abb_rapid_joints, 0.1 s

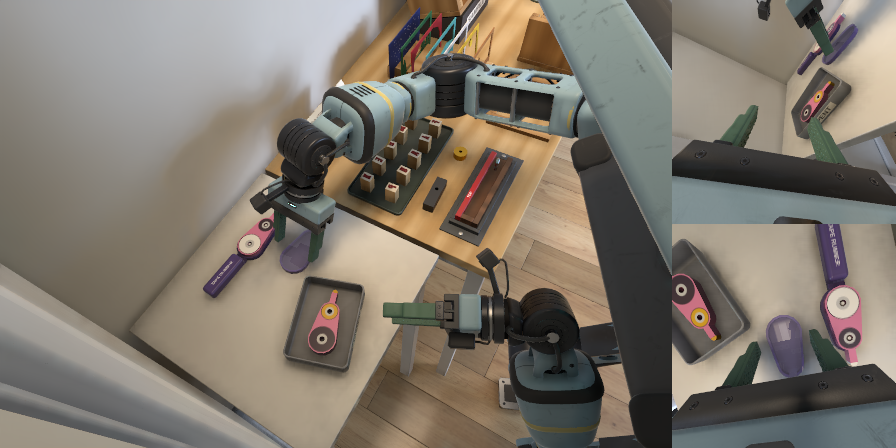R joints 101 38 -64 90 -102 81 -13, 613 -170 42, 20 32 -93, 86 -50 1, 69. L joints 42 -2 -64 131 -58 -83 144, 428 -18 111, 99 -5 -15, -16 -23 -96, 70. Torso joints 330. Base. Camera 429 234 774, 13 -52 -84, -99 -9 -10
T_ROB_R: MoveAbsJ [101.4,37.8,-63.6,89.8,-102.1,81.0,-13.4], vmax, fine, tool0;
T_ROB_R: g_MoveTo 68.7;
T_ROB_L: MoveAbsJ [42.3,-2.2,-64.3,130.9,-57.5,-82.8,144.3], vmax, fine, tool0;
T_ROB_L: g_MoveTo 70.4;
Set_torso [330.2];
Set_base [0.0,0.0,0.0];

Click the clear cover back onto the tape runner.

T_ROB_R: MoveAbsJ [101.1,37.4,-64.1,89.1,-102.6,80.8,-13.5], vmax, fine, tool0;
